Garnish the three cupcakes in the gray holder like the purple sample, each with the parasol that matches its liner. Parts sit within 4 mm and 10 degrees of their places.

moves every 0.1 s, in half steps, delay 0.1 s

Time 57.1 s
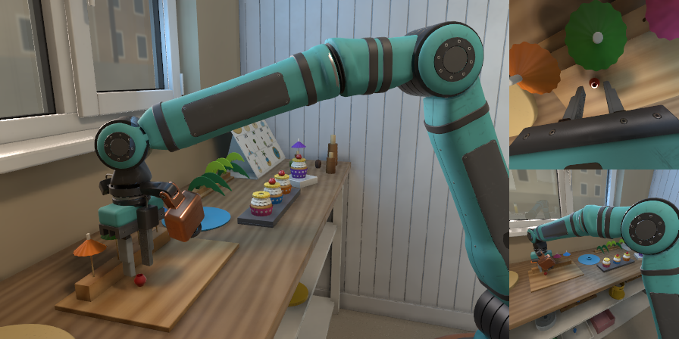C513 R451581408500600500546500589034

hold
hold
hold
R503496502
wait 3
R502512501500500500497
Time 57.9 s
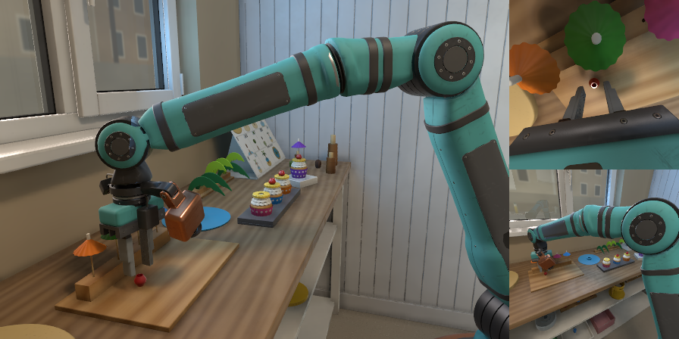C513 R451581409500600500546500589034

R502526501500500500496
R503536499
R503530499
R503516499
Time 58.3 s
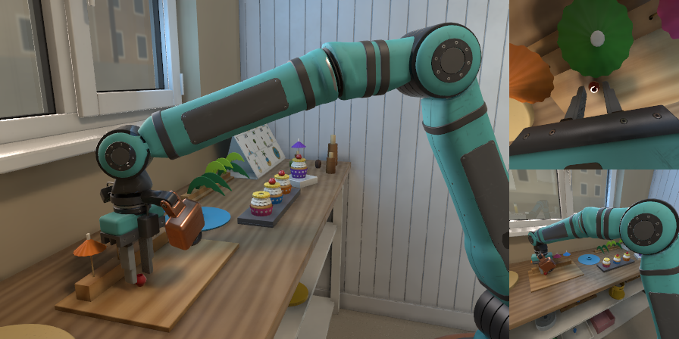C513 R451586409500600500546500589030

hold
hold
R503498502500500500497
R502498501500500500496
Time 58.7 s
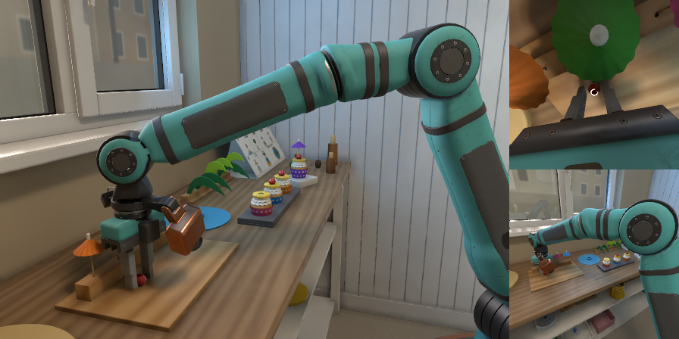C513 R451588409500600500546500589030

R502496501500500500497
R503496499
R503496499500500500497
hold
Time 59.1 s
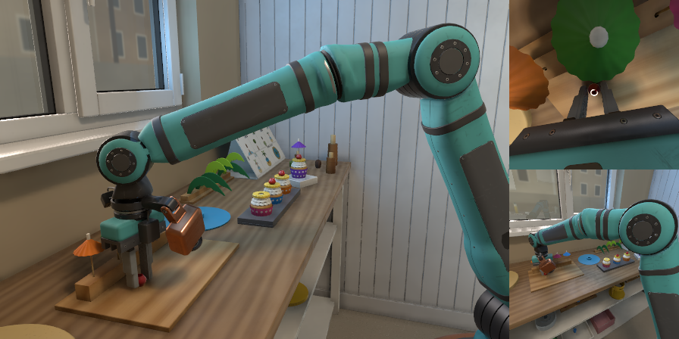C513 R451588409500600500546500589022

R502496501500500500497
hold
hold
hold
R510478514500502500500
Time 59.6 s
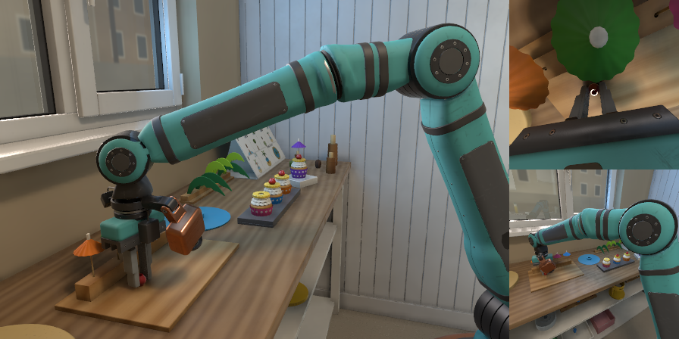C513 R451588409501600500546500589020

R523458531500504500500
R542444561499506502500
R559444584499508502500
R568452599500518500500
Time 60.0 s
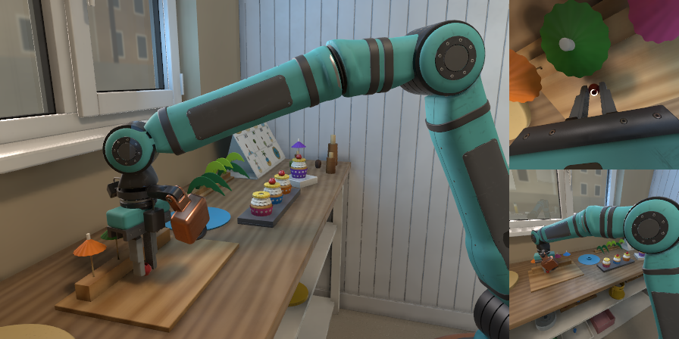C513 R454582413500600500548500588020

R571456606500530500500
R573462607501536498500
R573464609500536500500
R575468610503532499500
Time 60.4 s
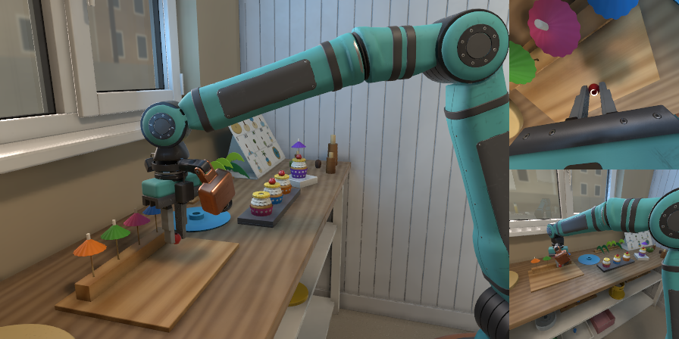C513 R466575431500600499560501580020

R575468610502528501500
R575470610503528499500
R577470611500528500500
R576472613500532500500
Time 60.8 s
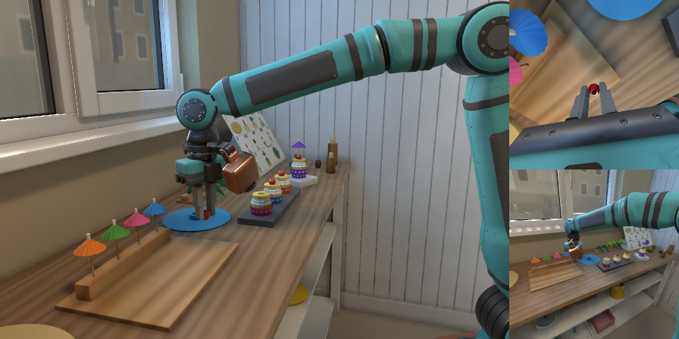C513 R479570450500600500574500568020

R576474613500534500500
R576476613501532498500
R576478613501526498500
R576484613501520498500
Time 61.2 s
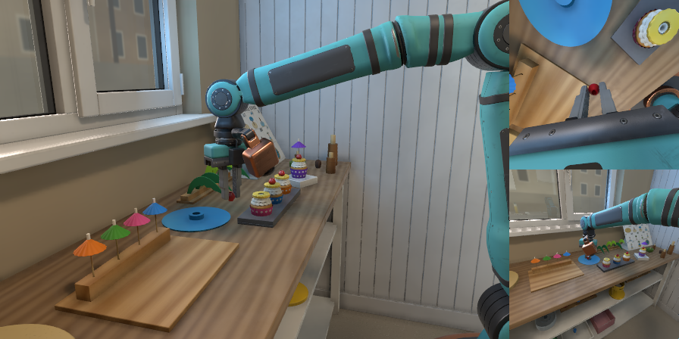C513 R492566470500600499586501552020

R575488610502516501500
R568494599502512501500
R557498583503510499500
R538502557501508498500
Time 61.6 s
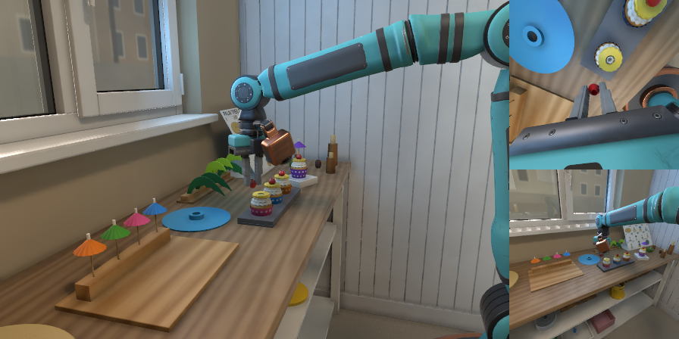C513 R504564489499600499591501542020

R522502533
R510500514
hold
hold
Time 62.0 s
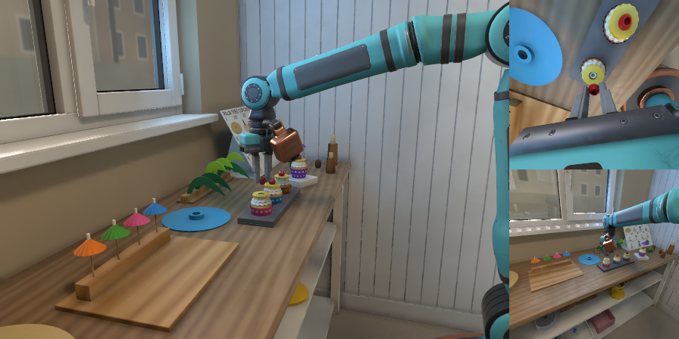C513 R509564497500600499592500539020

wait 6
R501498498
hold
hold
R497510508
R495520516
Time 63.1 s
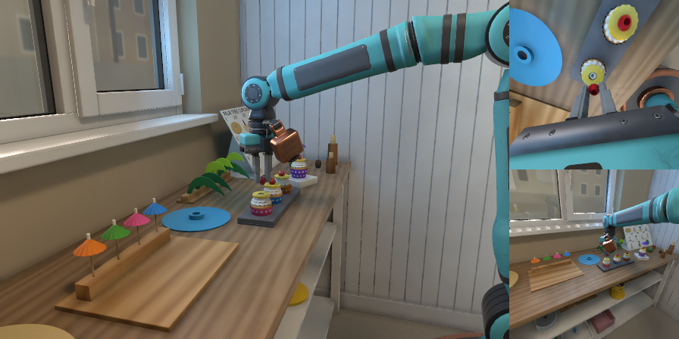C513 R509564497500600499592500539020

R495532516
R499534509
R502528501
R503522499
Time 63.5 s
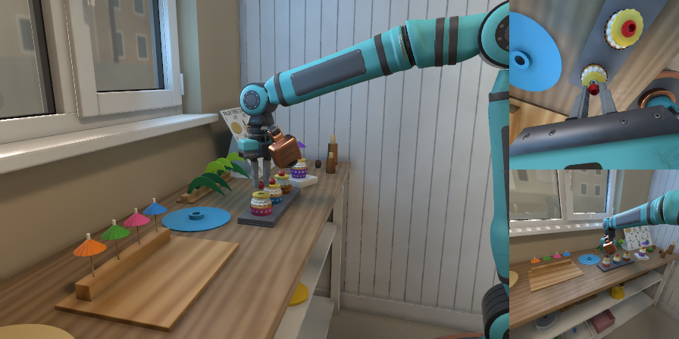C513 R508569499500600499592500539020

R501512498
hold
hold
hold
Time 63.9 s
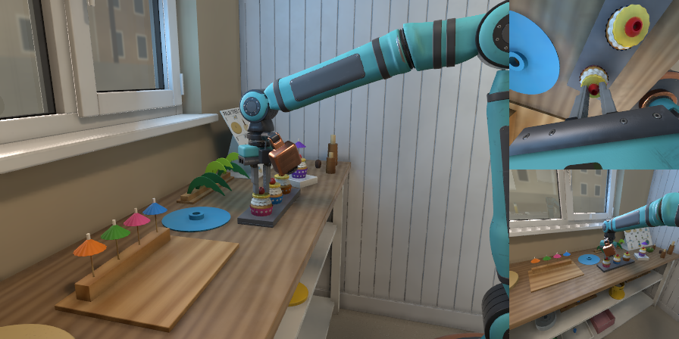C513 R508573499500600499592500539020

R502498501500500500514
hold
hold
hold
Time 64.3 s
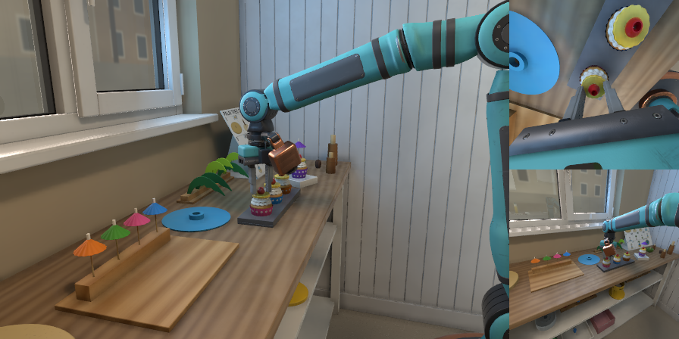C513 R508573499500600499592500539034

R501492498
R498470492500504500500
R488446481499506502500
R466434453497508501500
R442438426496510500500
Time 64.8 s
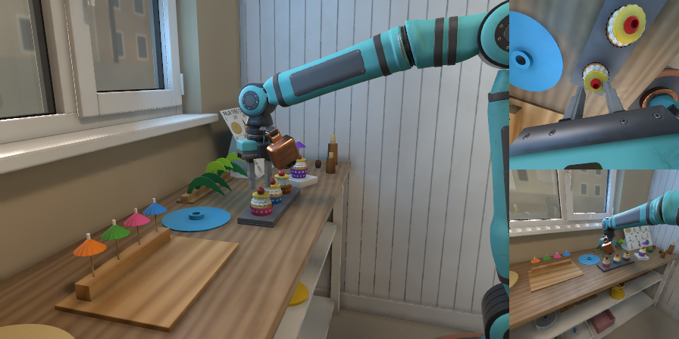C513 R507567497500600499593500537034

R426454404494516499500
R419466395491524499497
R417476391488528500500
R413482389487532501500
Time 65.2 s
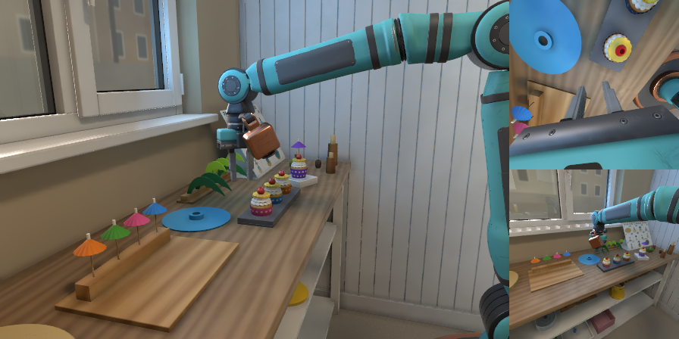C513 R494559481501600496596501527031

R413486389487530501500
R415488388487528501497
R415492388488524500496
R415494388488524500497
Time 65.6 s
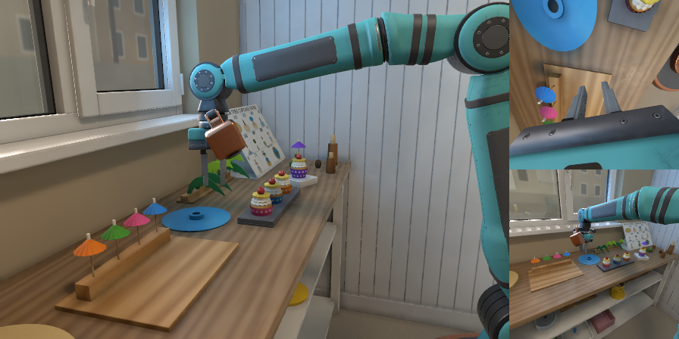C513 R479557462499599489600502509027

R412494388490524501500
R412494388489528503500
R412496388487530501500
R412498388486532500500
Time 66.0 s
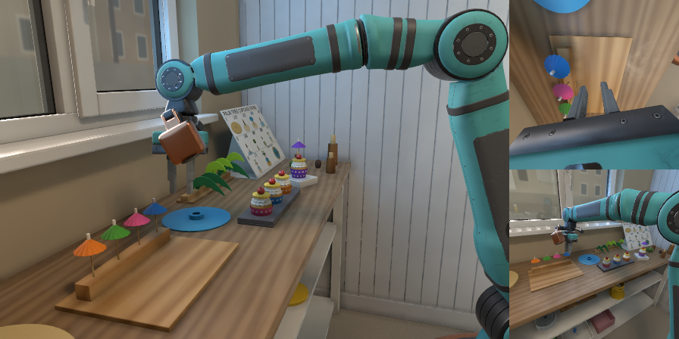C513 R463556443497599484600502493025

R412498391487526501500
R413498389490520501500
R413502389494514501500
R414504392494512501500
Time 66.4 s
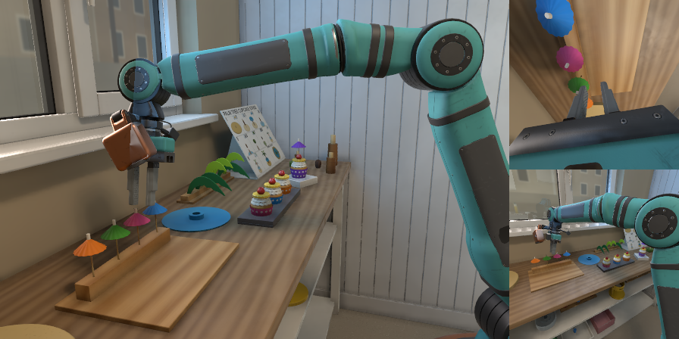C513 R448556423495597478598501478025

R423506405494512501500
R437506420494510501500
R458504446494508501500
R476502466
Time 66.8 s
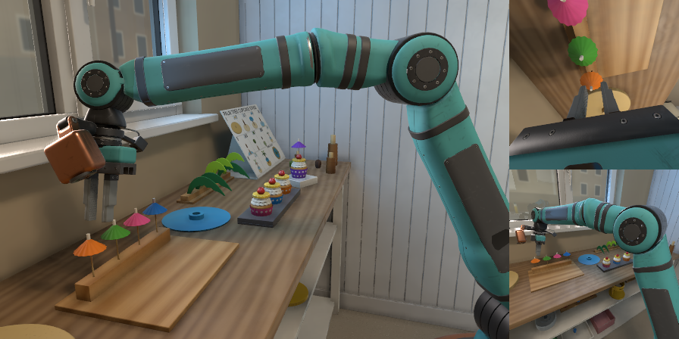C513 R434558407493597476596500472025

R491498487
R499498494499502502500
R501498498
hold
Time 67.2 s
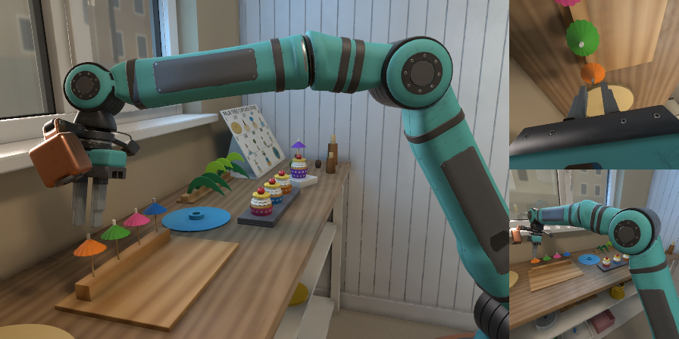C513 R432558404492597475595500470025

hold
hold
hold
R503496502
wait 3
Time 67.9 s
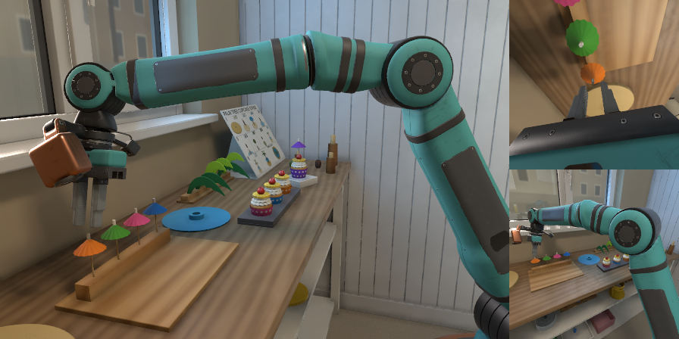C513 R432558404492596475595500470025

R503510502500500500497
R506524501
R506530501500500500497
R504524500
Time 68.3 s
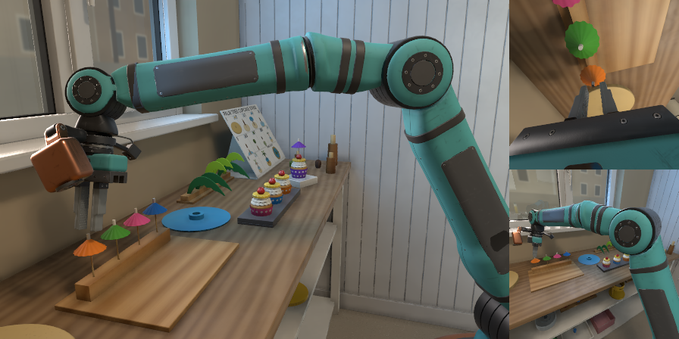C513 R432561404492597475595500470019

R504512500
hold
hold
R502496501500500500497
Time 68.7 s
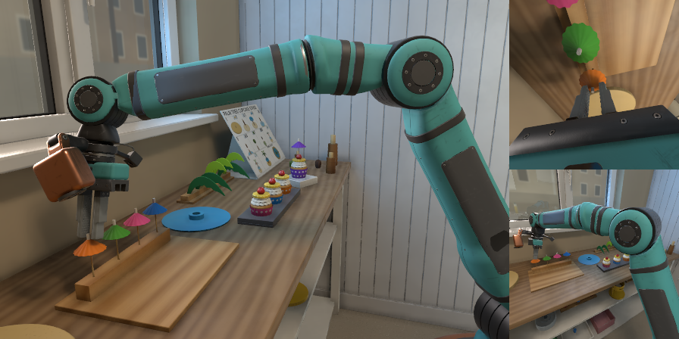C513 R433564404492597475595500470019

R502496501
R502496501500500500497
hold
R503496499500500500497
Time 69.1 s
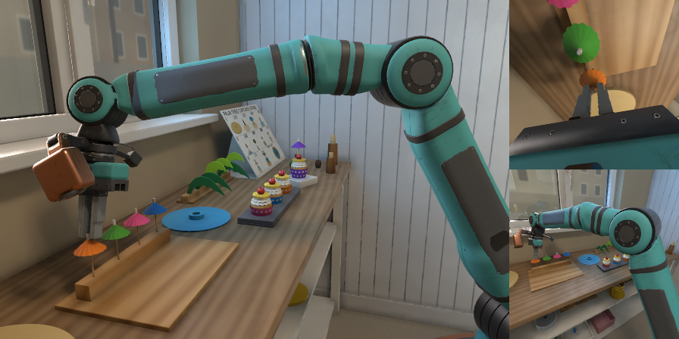C513 R433564405492597475595500470013

hold
R503496499500500500497
hold
hold
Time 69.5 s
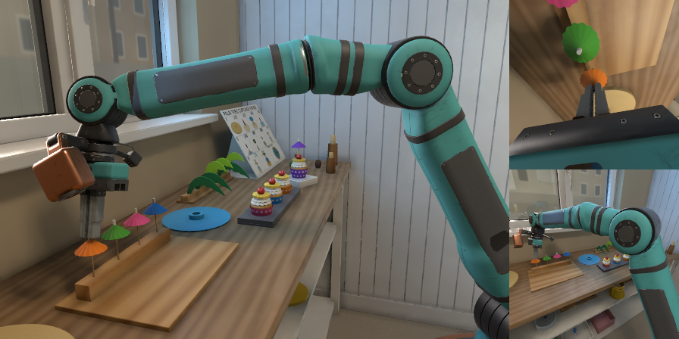C513 R433563404492597475595500470005

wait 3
R502474501
R503450502
R506420506
R511408512
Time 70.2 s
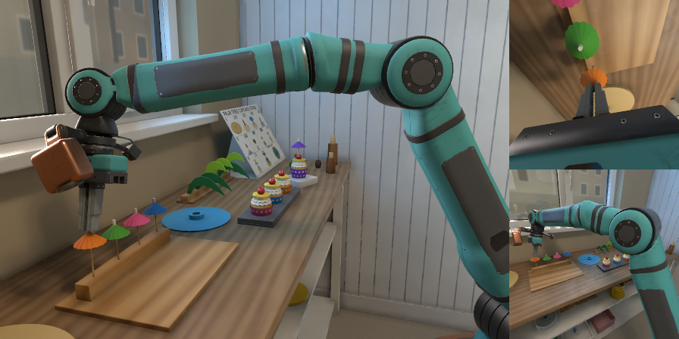C513 R433559405492597475595500470005

R524400534502500501500
R539402558
R557416583
R564432597
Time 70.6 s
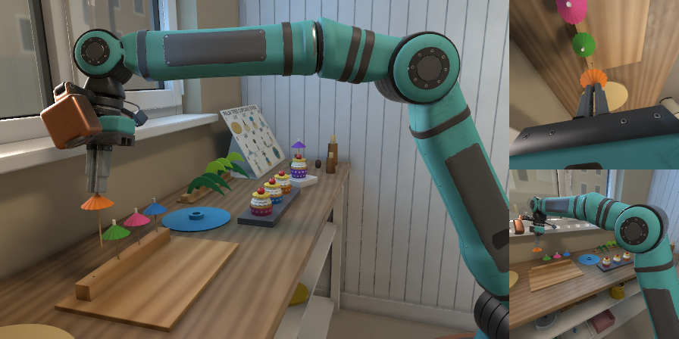C513 R437542411492597476595500470005

R569452604501500498500
R571462608503500499500
R575472610
R577476611503500499500
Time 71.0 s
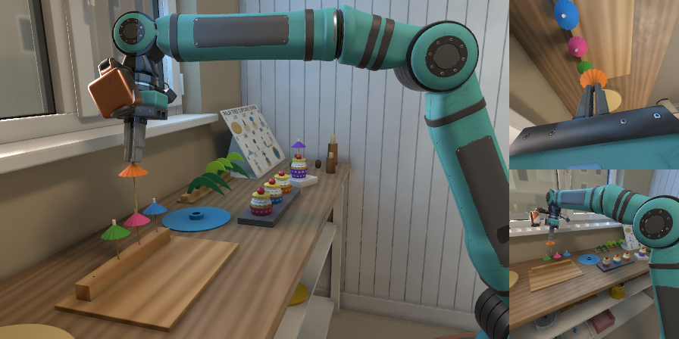C513 R449534429492597476595500470005

R576482613504500498500
R576486613
R576490613
R576492613503500499500
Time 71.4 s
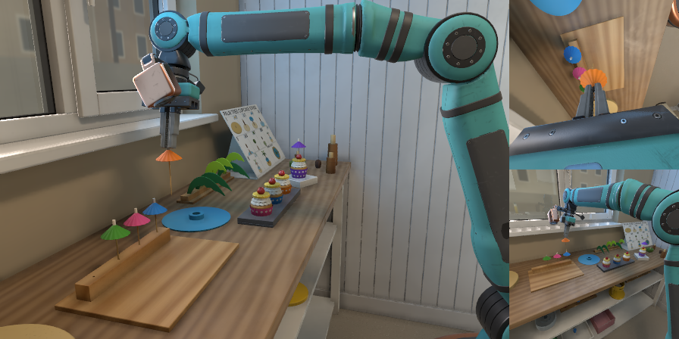C513 R461532449493597477595500470005

R576494613504500500500
R576496613
R576498613
R576498613503500499500
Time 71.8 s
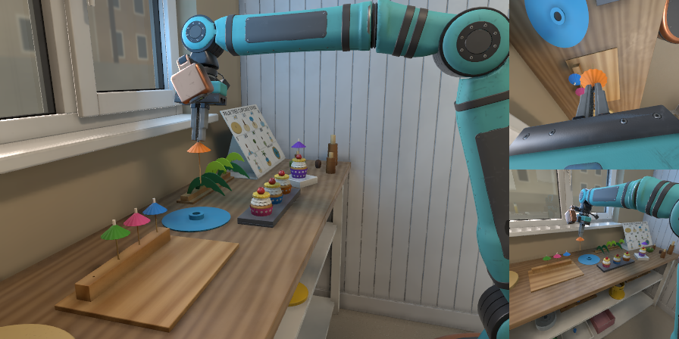C513 R474531468493597479595501470005

R574500615
R576502613504500498500
R577502614
R576504613504500498500
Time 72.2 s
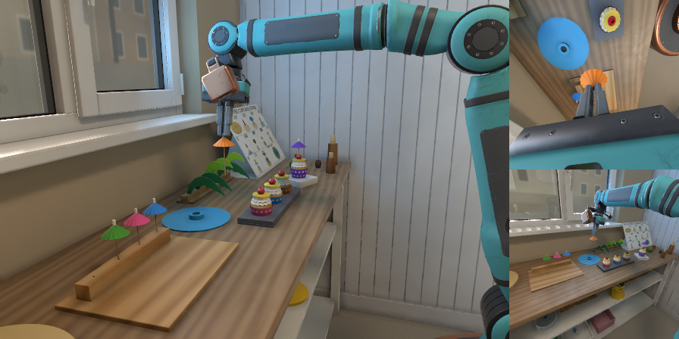C513 R489532491493598480595501470005

R576504613
R576504613506500499500
R576504613
R574506612
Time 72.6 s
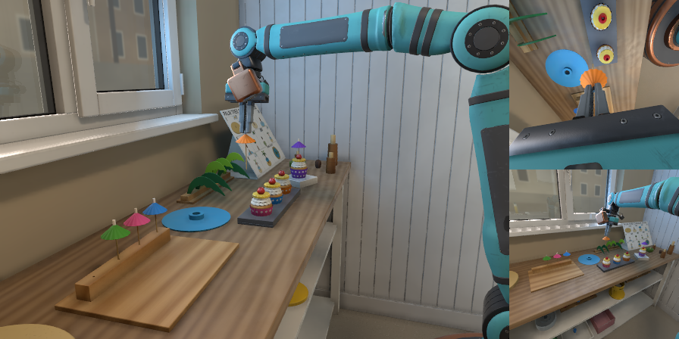C513 R500533508494598481595501470005

R574510612
R574512612
R574516612
R571518608
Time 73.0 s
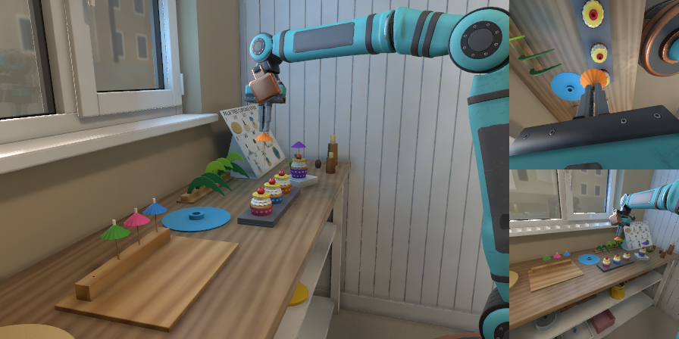C513 R513535528493598482595501470005

R563520596503500499500
R553518578
R536512551
R521506530
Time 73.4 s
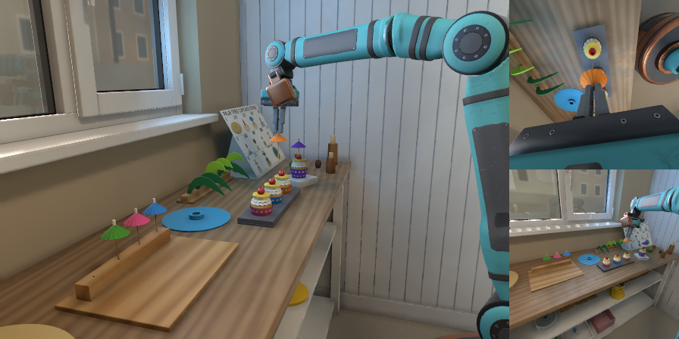C513 R523538544493598482596501470005

hold
hold
R501498498
hold
hold
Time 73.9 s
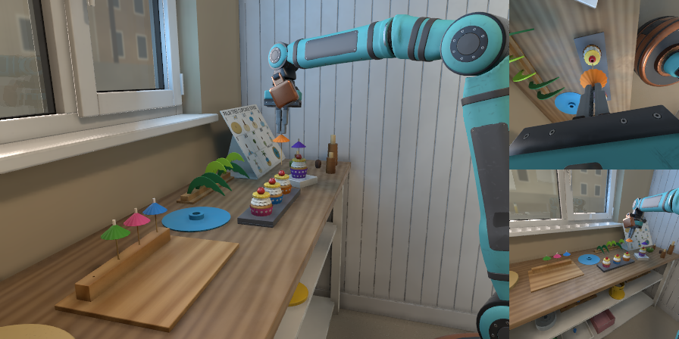C513 R525539547494598483595501470005

hold
hold
hold
hold
R499498494
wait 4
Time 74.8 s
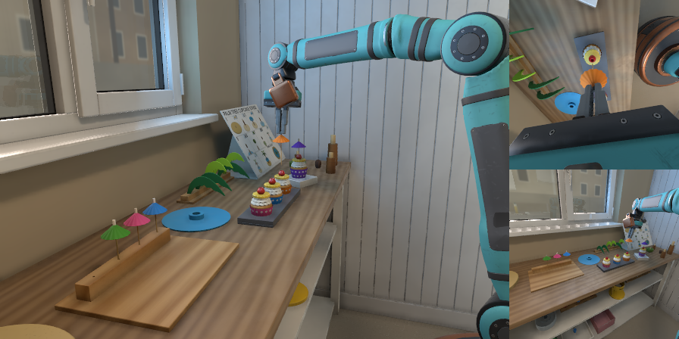C513 R525539547494598483595501470005

R502502504494500501500
R505508510492500502500
R505516510490500501500
R505520508
R503524499
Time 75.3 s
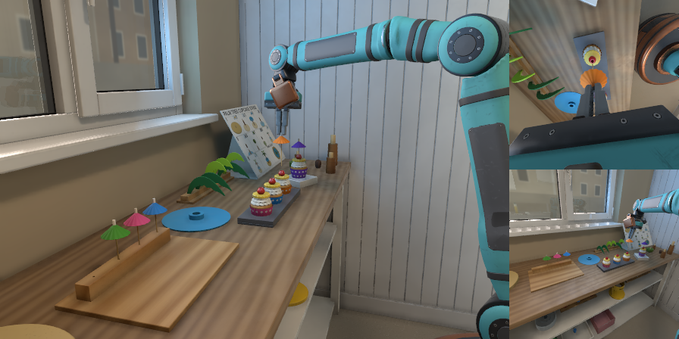C513 R525540548493598479595501470005

R501528498
R501536498
R501546498
R501552498
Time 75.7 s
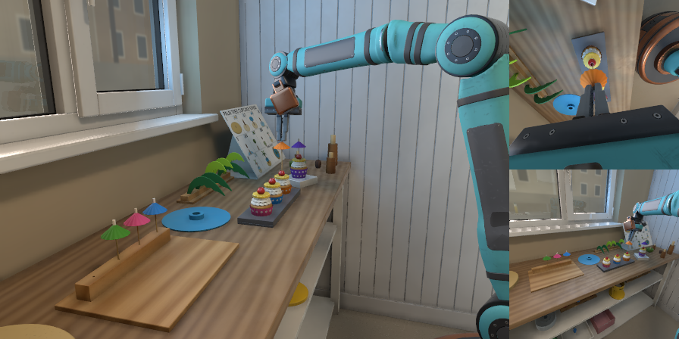C513 R526546548493597478595500470005

R501550498
R501538498
R501526498
hold
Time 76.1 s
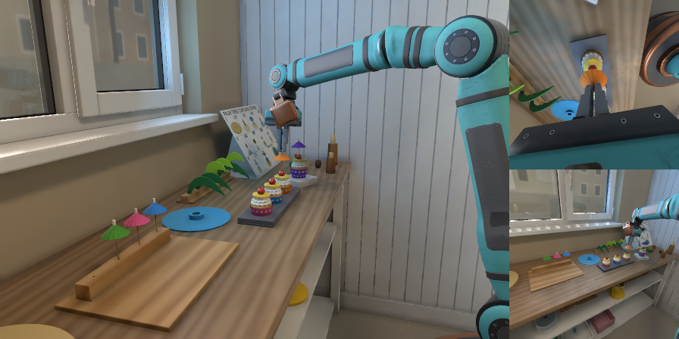C513 R526555549493597478596500470005

hold
hold
hold
R501498498500500500518
hold
